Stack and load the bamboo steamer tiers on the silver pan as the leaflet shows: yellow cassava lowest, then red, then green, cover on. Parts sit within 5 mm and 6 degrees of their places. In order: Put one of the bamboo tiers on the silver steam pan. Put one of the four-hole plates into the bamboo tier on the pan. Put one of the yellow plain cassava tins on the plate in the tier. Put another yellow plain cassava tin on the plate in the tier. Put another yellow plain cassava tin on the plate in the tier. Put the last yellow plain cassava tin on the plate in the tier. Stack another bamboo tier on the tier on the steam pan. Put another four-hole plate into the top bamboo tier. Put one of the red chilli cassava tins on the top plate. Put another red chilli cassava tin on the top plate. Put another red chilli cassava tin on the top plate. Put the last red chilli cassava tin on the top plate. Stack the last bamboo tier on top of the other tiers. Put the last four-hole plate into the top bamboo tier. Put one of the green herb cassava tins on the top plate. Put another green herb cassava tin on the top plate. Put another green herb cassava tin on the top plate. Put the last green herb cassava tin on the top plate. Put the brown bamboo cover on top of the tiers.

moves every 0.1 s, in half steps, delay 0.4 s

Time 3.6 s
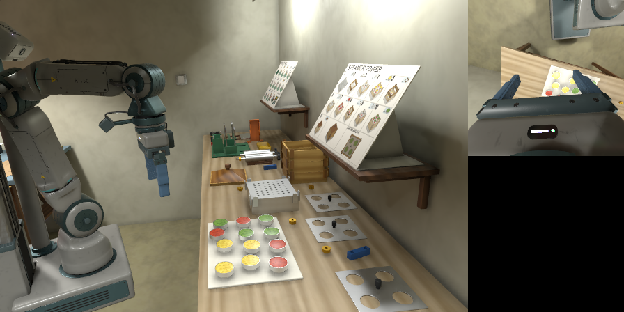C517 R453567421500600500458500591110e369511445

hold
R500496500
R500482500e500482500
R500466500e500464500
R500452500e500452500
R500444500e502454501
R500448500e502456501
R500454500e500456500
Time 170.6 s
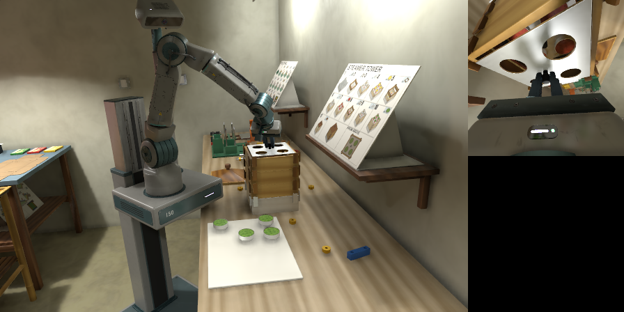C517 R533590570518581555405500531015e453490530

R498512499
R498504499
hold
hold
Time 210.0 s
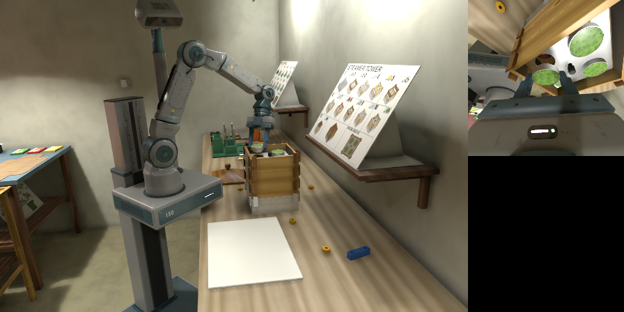C517 R521594577481591462589500454054e464495569

hold
R500502500
hold
hold
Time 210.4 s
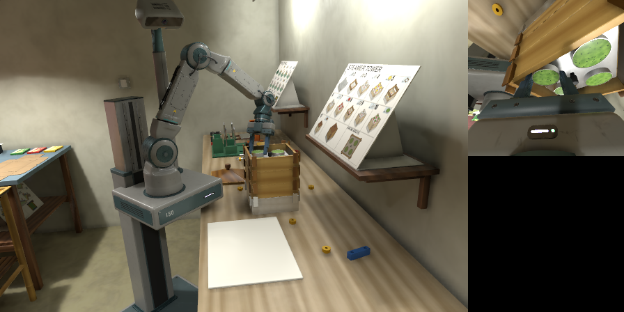C517 R521599577481590462589500455054e466496570

hold
R500500500500500500510
R500500500500500500507
hold
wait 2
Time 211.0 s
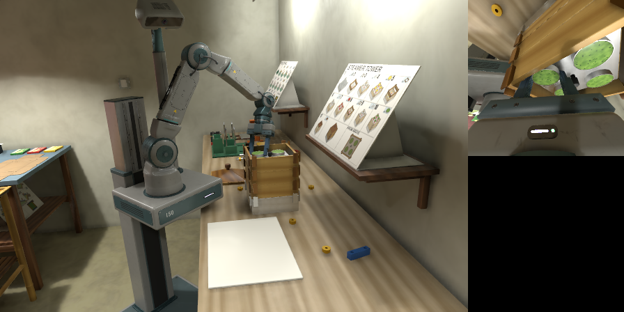C517 R521600577481590462589499455054e466496570

hold
R498482499
R498464499
R498442499
R500430506502498501500
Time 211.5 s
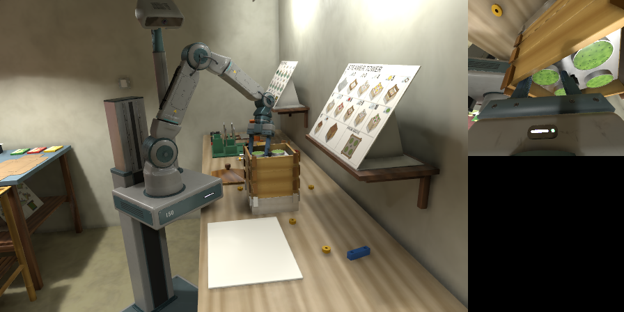C517 R521600577481590462589500455061e466497570

R503430535504488499500
R503442568509476497500
R501470593512466496500
R498496601514462496500
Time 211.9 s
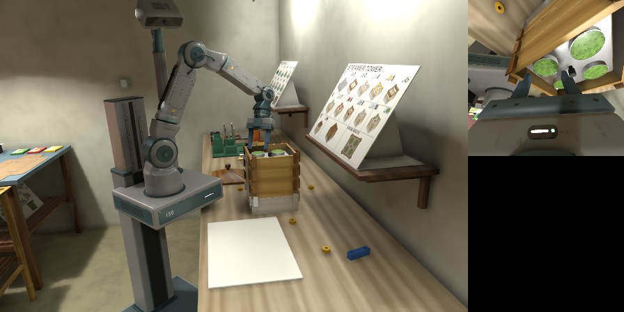C517 R521589578482591462589500455061e462494568

R492516601514462496500
R484524598513462498500
R477532595515462499500
R471536594517462499500
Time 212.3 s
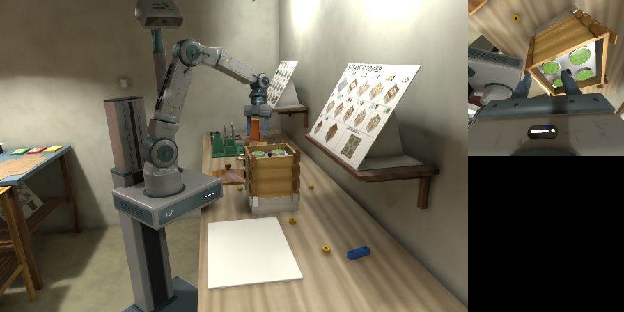C517 R522582594491594466597500475061e459493570

R464540589516462501500
R457544585515462501500
R451548583514462503500
R444552580516462503500
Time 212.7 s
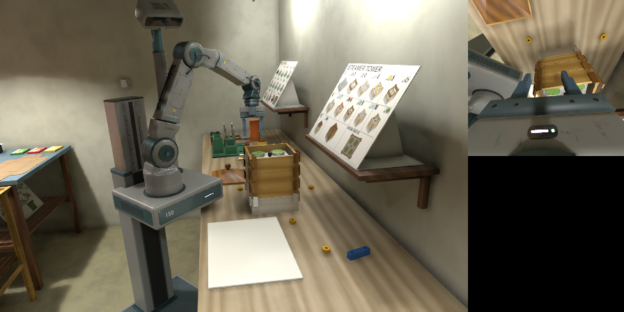C517 R518588614500597475600500502061e459495574

R437558576515462505500
R432562572515462505500
R427568566515462507500
R427572560513464506500
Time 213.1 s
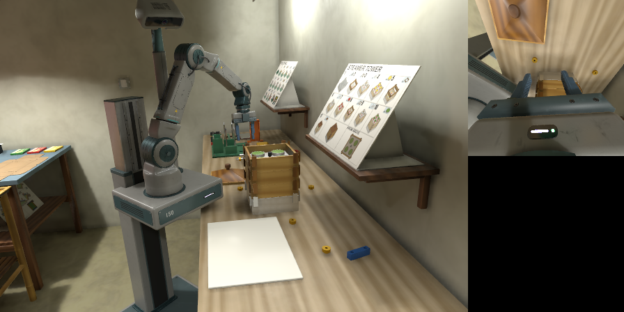C517 R508598631504599485596500529061e459496579

R434574547511470506500
R446570537509478505500
R468556521505488504500
R484540509503494503500
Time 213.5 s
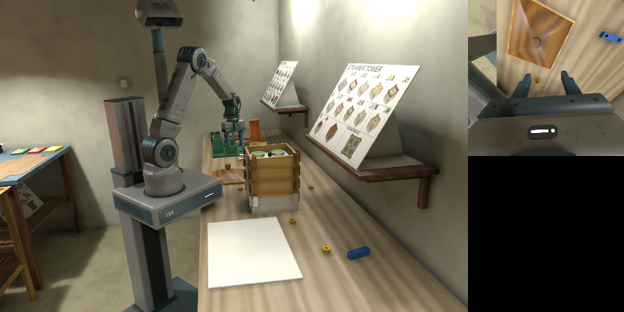C517 R494612645503600496585500553061e461500585

R495520503
hold
R500500500
hold
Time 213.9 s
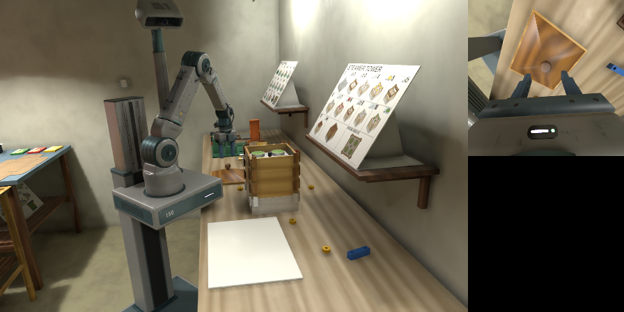C517 R486624651500600500578500562061e464504591

hold
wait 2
R501514498500498500503
R503532499
R503552497498500499500
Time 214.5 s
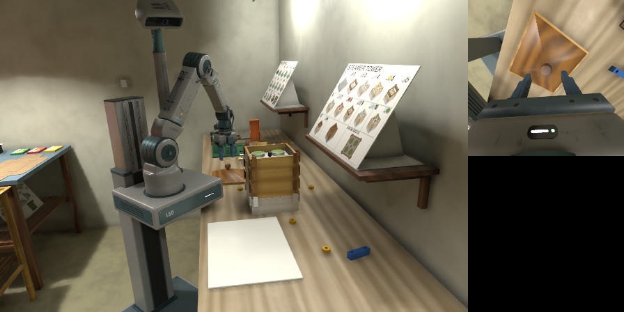C517 R486625651500600500578500562061e464505592

R503560499
R501552498
R500534500
R500516500
hold
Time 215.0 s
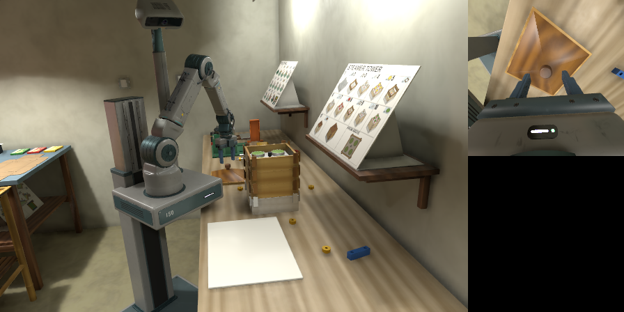C517 R487632651500600499578500563064e467509596

hold
hold
R500500500500500500460
R500500500500500500460
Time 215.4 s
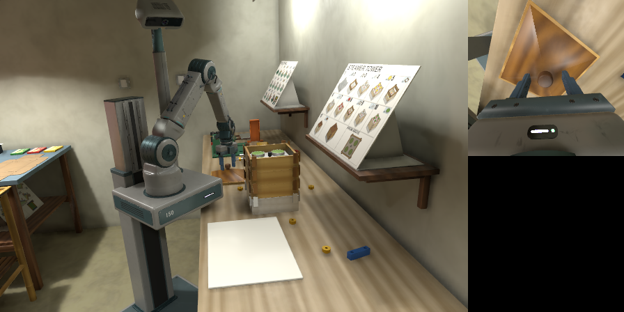C517 R487639651500600499578500563064e468511599

R498500499500500500460
R499498497500500500468
hold
hold
R500492500
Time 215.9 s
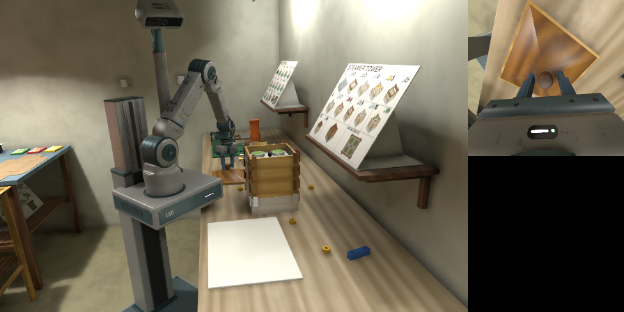C517 R487639651500600499578500563029e468511599

R500478500
R500454500
R503428499
R508406494
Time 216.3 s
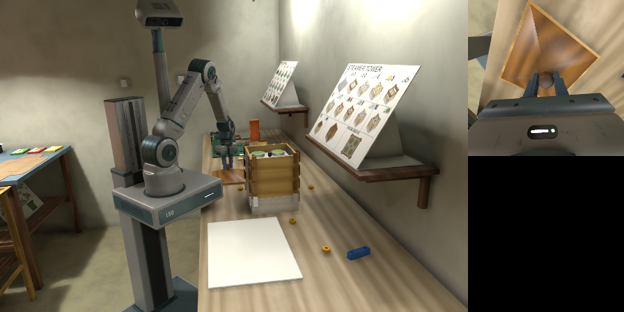C517 R487639650500600499578500563029e468511598

R512392489
R518388485500498500500
R526390479
R534394473
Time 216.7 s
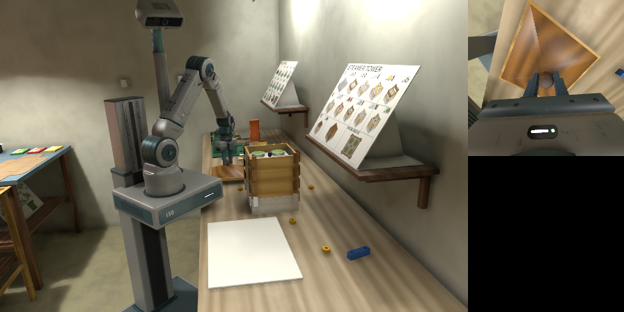C517 R487628650500600499578500563029e464505592

R540398467
R547404461500498500500
R554408457
R563416451
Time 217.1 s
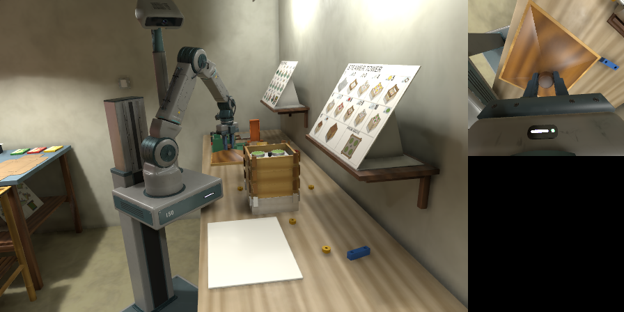C517 R491606647500600499577500563029e459497580

R566422446501498498500
R571430444
R575436441500498500500
R580446438
